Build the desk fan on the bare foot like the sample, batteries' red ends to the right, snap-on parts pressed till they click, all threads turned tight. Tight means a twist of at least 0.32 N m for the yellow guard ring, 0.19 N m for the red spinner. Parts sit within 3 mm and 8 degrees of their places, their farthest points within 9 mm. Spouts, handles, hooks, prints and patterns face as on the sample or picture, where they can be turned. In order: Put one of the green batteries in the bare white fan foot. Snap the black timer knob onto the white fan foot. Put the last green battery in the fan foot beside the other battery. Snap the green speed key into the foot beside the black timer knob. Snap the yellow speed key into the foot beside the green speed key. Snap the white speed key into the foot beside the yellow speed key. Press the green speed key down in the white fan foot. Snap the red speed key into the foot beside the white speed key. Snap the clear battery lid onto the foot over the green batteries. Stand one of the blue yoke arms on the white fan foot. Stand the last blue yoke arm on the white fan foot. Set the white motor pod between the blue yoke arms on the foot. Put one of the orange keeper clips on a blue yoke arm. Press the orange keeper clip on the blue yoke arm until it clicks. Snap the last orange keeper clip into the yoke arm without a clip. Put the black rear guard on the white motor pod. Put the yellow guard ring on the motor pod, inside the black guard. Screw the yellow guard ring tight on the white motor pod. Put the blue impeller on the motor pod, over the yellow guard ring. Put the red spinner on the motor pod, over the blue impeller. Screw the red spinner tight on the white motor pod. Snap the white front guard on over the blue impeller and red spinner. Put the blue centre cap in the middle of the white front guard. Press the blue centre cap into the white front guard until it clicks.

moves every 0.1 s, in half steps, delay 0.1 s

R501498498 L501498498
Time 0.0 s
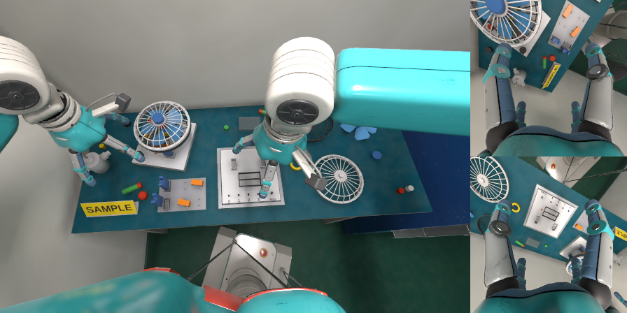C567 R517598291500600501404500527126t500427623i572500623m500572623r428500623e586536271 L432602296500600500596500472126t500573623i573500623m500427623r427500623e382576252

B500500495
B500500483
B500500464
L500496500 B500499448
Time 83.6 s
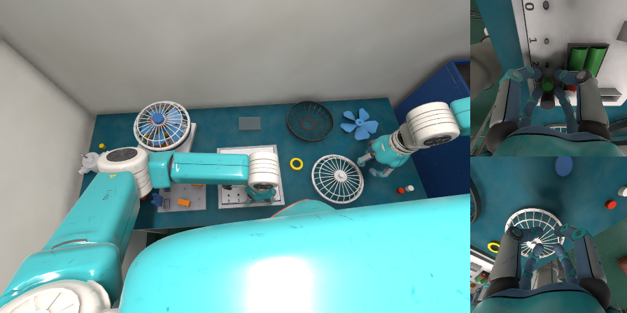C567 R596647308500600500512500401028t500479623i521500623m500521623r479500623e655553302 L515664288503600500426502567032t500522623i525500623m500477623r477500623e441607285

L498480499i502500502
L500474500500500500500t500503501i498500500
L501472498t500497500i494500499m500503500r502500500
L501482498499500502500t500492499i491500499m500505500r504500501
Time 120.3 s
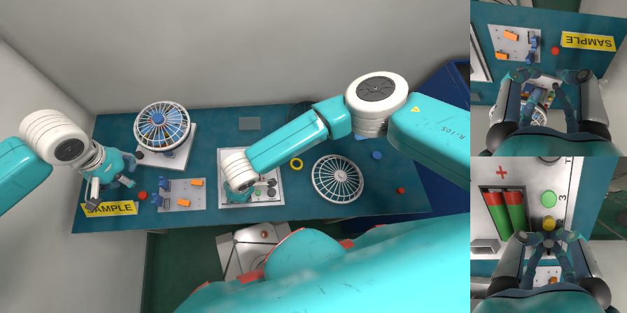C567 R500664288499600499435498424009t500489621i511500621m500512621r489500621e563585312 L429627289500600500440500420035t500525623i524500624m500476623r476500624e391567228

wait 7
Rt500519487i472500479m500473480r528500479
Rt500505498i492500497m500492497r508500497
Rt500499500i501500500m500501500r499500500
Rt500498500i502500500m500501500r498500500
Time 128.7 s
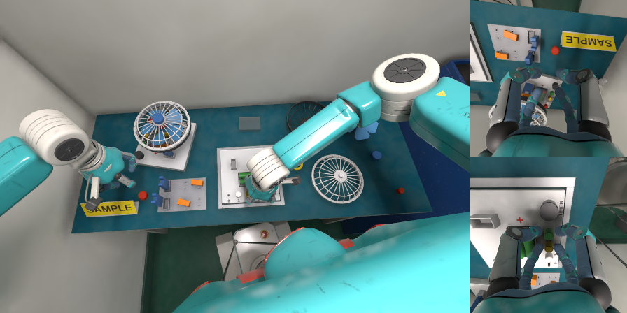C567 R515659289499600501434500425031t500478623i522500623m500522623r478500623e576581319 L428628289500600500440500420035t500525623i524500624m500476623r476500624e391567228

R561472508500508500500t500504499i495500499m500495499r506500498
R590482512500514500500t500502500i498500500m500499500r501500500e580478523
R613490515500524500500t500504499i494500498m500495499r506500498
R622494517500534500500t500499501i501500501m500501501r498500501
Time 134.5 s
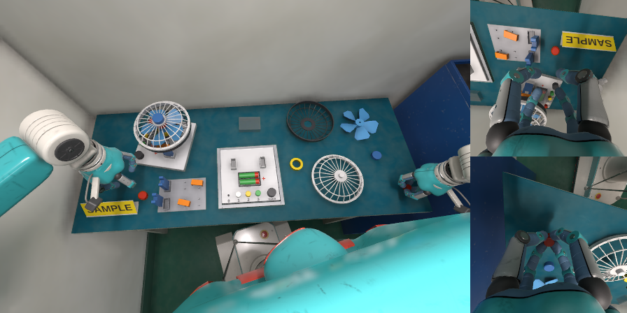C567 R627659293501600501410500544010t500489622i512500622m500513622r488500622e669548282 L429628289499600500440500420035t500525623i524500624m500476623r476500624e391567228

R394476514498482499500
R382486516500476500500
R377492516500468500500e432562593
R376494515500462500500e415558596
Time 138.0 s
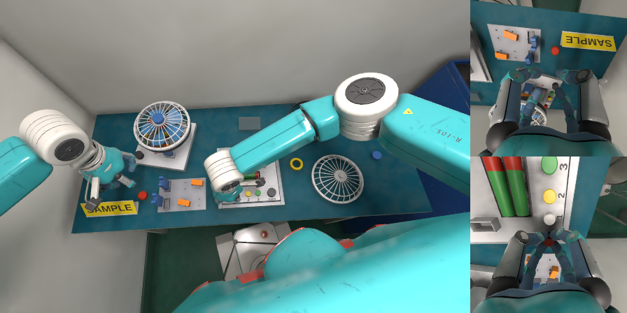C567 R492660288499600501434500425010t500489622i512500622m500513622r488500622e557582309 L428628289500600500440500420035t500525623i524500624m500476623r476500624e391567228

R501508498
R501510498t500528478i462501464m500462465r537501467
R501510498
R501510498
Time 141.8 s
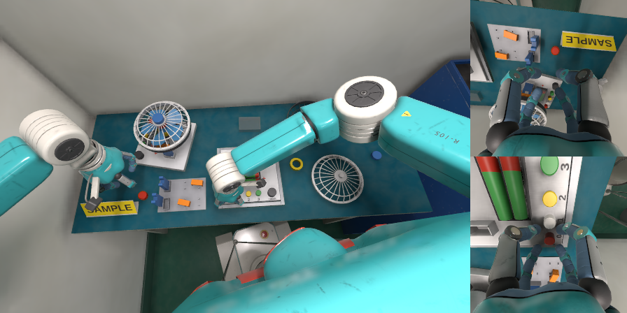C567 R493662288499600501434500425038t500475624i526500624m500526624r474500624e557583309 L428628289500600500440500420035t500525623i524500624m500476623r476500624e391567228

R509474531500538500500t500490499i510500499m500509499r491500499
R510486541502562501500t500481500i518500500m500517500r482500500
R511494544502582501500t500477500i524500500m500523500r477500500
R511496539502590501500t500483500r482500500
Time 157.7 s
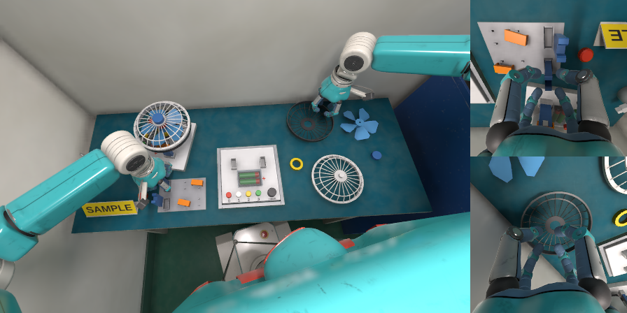C567 R570648357500600500404499470030t500478623i521500623m500521623r479500623e627569320 L442653294499600500434500425035t500525623i524500624m500476623r476500624e399584237

Lt500488500i487500500m500512500r513500500
Lt500488500m500512500
L500498500t500495498i492500497m500506498r508500497
Lt500487492i479500487m500520488r521500487
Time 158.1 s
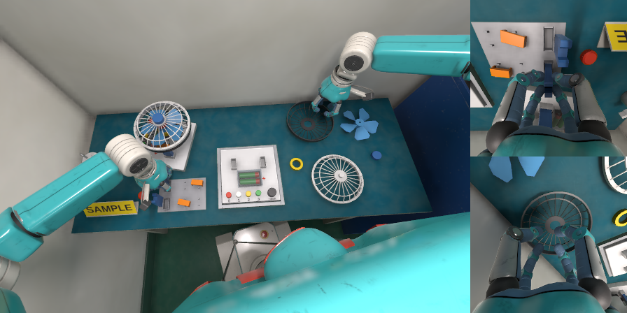C567 R570648357500600500404499470030t500478623i521500623m500521623r479500623e627569320 L442657294499600500434500425018t500515624i516500624m500484624r484500624e400586237

Lt500478485i468500476m500531477r531500476
Lt500475482i465500471m500534472r535500471
Lt500473479i462500466m500537467r538500466
Lt500473479i461500464m500538465r538500464
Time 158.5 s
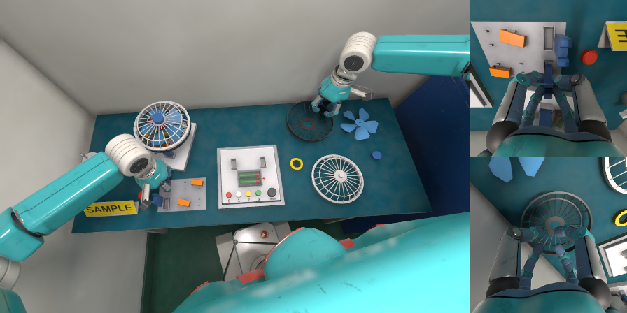C567 R570648357499600500404499470030t500478623i521500623m500521623r479500623e627569320 L442657294499600500434500425013t500513621i513500622m500486622r487500622e400586237

Lt500473479
L499496497500502500500m500538464r539500463
hold
L499498497500500500500
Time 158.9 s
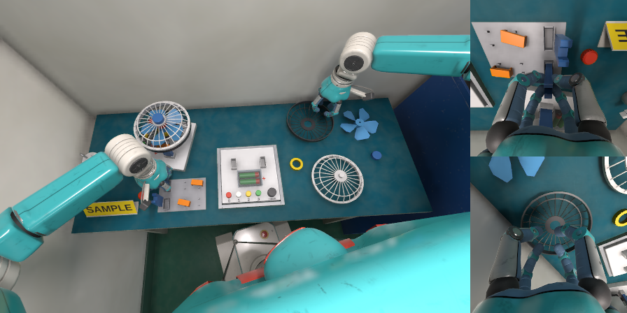C567 R570648357499600500404499470030t500478623i521500623m500521623r479500623e627569320 L442657294500600500433500425013t500512621i513500622m500486622r487500622e400586237

L498496499
L500486500
L500472500
L501450498
L504434497
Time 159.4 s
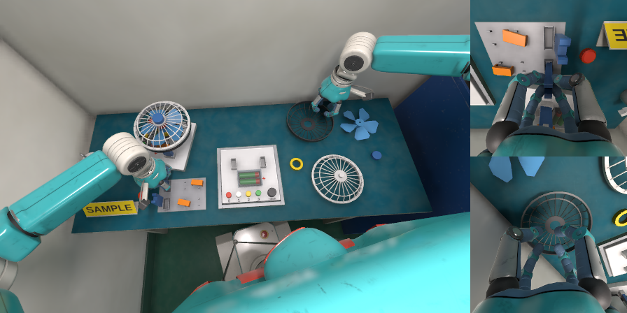C567 R570648357500600500404499470030t500478623i521500623m500521623r479500623e627569320 L442654294500600500434500425013t500512621i513500622m500486622r487500622e399585237

L521438504
L544450511
L576468518
L600484524
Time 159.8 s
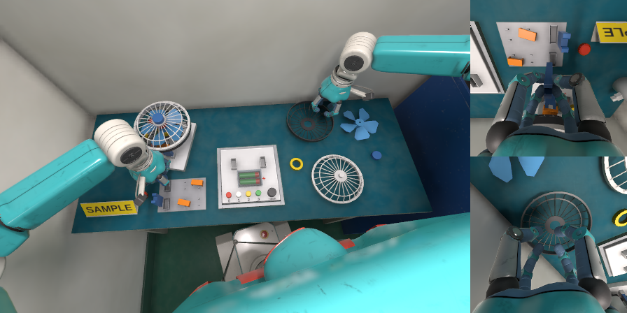C567 R569648357500600500404499470030t500478623i521500623m500521623r479500623e627569320 L447642295500600500434500425013t500512621i513500622m500486622r487500622e399581241

L614494527498500499500
L616500528
L619502527501500498500
L616502528
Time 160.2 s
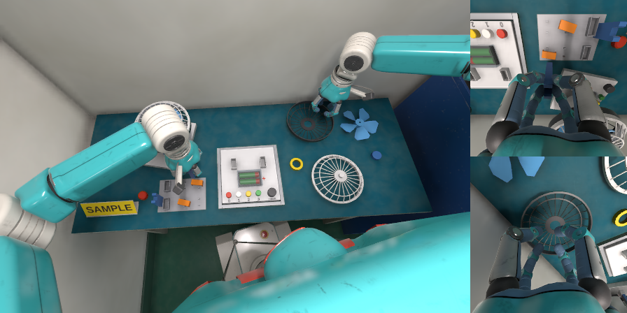C567 R570648357500600500404499470030t500478623i521500623m500521623r479500623e627569320 L470641301500600499434499425013t500512621i513500622m500486622r487500622e413586256

L616502528e591508564
L616502528
L616502528
L613502526
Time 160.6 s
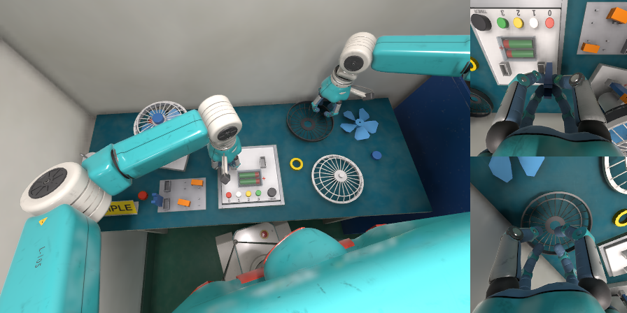C567 R570648357500600500404499470030t500478623i521500623m500521623r479500623e627570320 L495642307500600500434500425013t500512621i513500622m500486622r487500622e432588270

L601504522
L583508518
L553512511501500498500
L524512506
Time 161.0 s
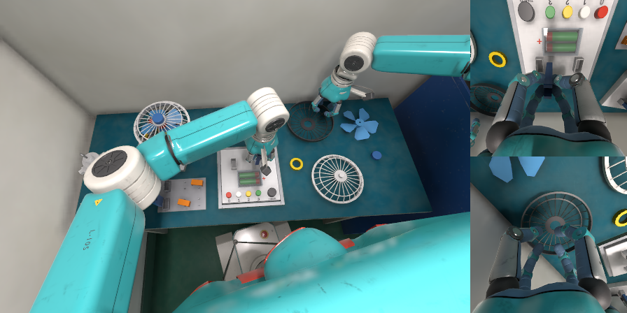C567 R570648357500600500404499470030t500478623i521500623m500521623r479500623e627569320 L516643312500600500434500425013t500512621i513500622m500486622r487500622e453589277

L509508500
hold
hold
hold
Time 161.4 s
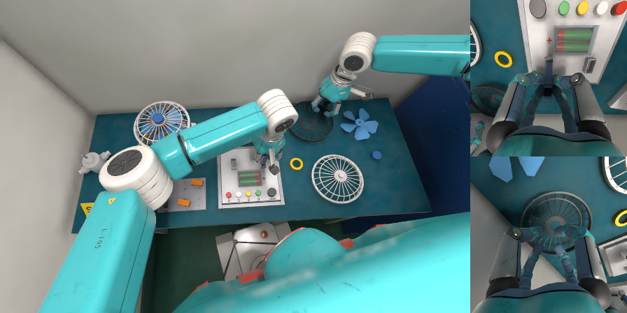C567 R570648357500600500404499470030t500478623i521500623m500521623r479500623e627569320 L520646313501600500434501425013t500512621i513500622m500486622r487500622e456589277

hold
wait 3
L498502499502498496500t500474480m500539463
L498504499505498496500
L499506497505498494500
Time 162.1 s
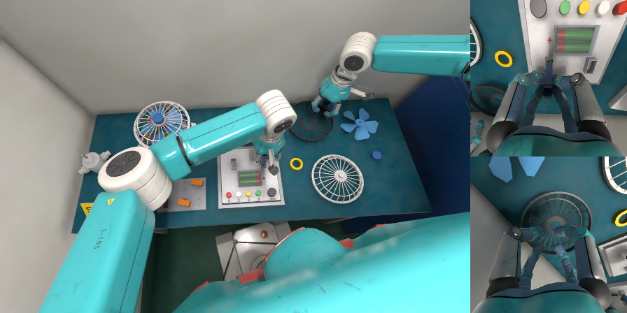C567 R570648357499600500404499470030t500478623i521500623m500521623r479500623e627570320 L520646313503600501434502425013t500512621i513500622m500486622r487500622e456590276

L499506497505498496500
L501506498
L500508500
L499508497
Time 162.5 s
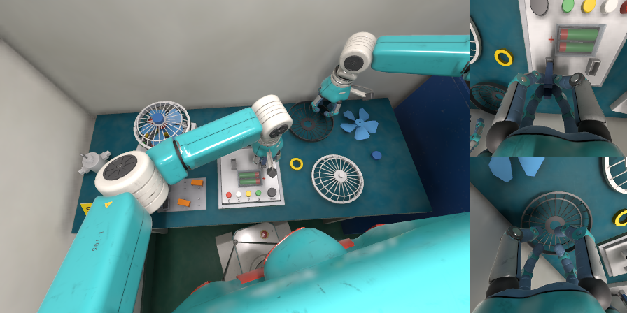C567 R570648357500600500404499470030t500478623i521500623m500521623r479500623e627570320 L519648313505600503435506424013t500512621i513500622m500486622r487500622e454591275

L499508497
L499508497
L498508499
L496512498
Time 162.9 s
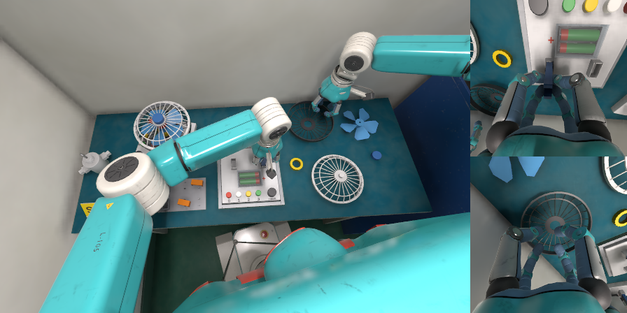C567 R570648357499600500404499470030t500478623i521500623m500521623r479500623e627569320 L519649313505600503435506424013t500512621i513500622m500486622r487500622e454592275

L496516498
L496518498
L497520496
L496522498
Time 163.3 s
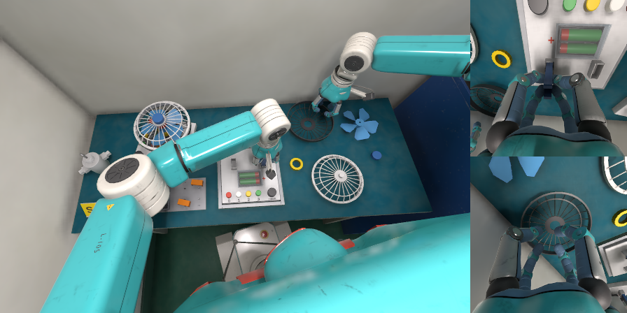C567 R570648356499600500404499470030t500478623i521500623m500521623r479500623e627569320 L520651313506600504435507424013t500512621i513500622m500486622r487500622e454593274

L496524498t500475481i461499463m500539462r539499463
L495524497t500473479m500538464
L495524497
L495526497
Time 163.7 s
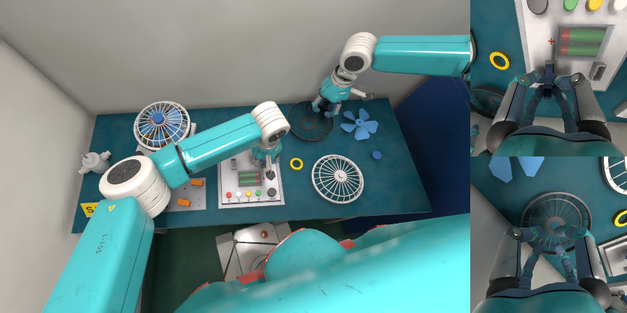C567 R570648356499600500404499470030t500478623i521500623m500521623r479500623e627570320 L520652313506600504435507424013t500512621i513500622m500486622r487500622e454594274

L495526497
L492528498
L492532498
hold
L499500502500500500500
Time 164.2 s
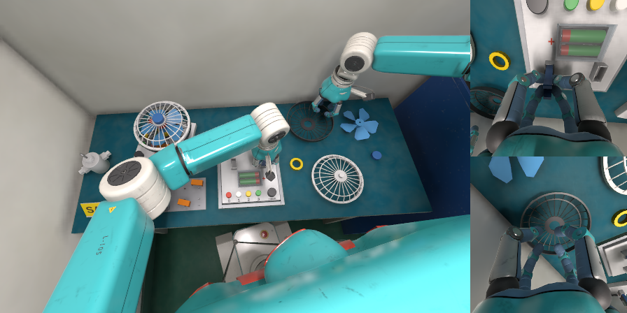C567 R570648356499600500404499470030t500478623i521500623m500521623r479500623e627569320 L520653313506600504435507425013t500512621i513500622m500486622r487500622e454594274

hold
L501500503
hold
hold
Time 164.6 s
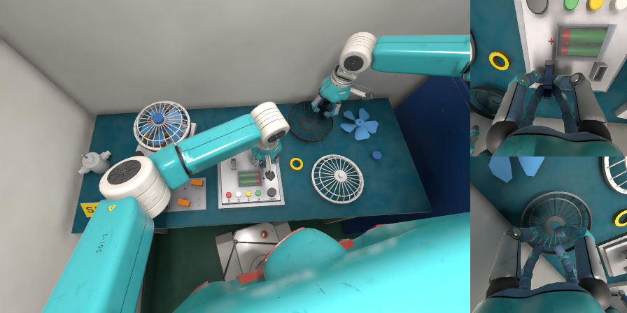C567 R569648357500600500404499470030t500478623i521500623m500521623r479500623e627570320 L520653313506600504435507424013t500512621i513500622m500486622r487500622e454594274

hold
L500498500500500500500
hold
hold
hold
L501498498
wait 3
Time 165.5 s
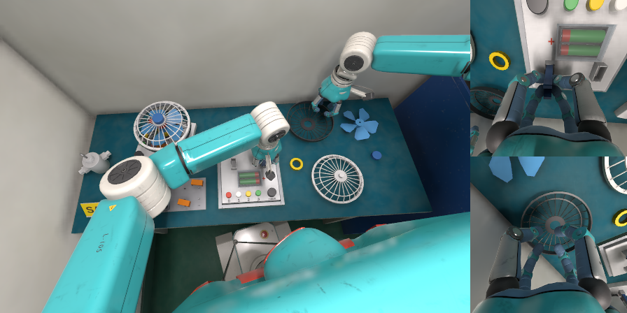C567 R570648357500600500404499470030t500478623i521500623m500521623r479500623e627569320 L520653313506600504435507425014t500513621i514500622m500486622r487500622e454594274

Lt500477483i465500470m500535471r535500470
L500498500t500489494i483500490m500517490r517500490
L500500500t500501500i501500500m500499500r499500500
Lt500502500i502500500m500498500r498500500
Lt500502500i502500500m500497500r497500500
Lt500503500i503500500m500497500r496500500
L500500500t500509501i509500500m500492500r490500500
Lt500511501i510500500m500491500r490500500
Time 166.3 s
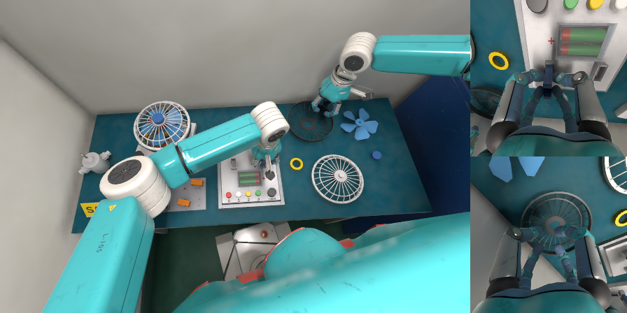C567 R570648357500600500404499470030t500478623i521500623m500521623r479500623e627570320 L520653313506600504435507424022t500517621i518500623m500482622r483500622e454594274

Lt500507501i507500500m500494500r493500500
Lm500497501r497500501
Lt500500501i500500501m500500501
hold
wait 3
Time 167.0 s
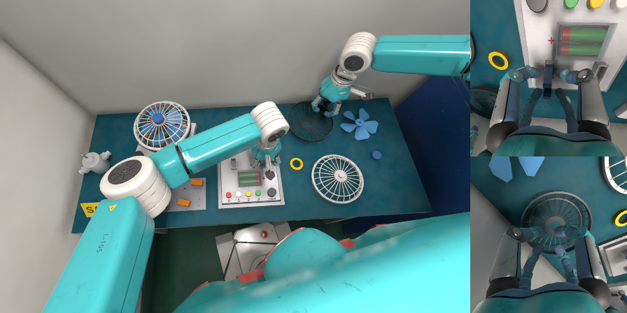C567 R570648357500600500404499470030t500478623i521500623m500521623r479500623e627569320 L520653313506600504435507424037t500525623i525500624m500475623r475500623e454594274

L501496498
hold
L501486498
L501474498
L499458497
L494444495
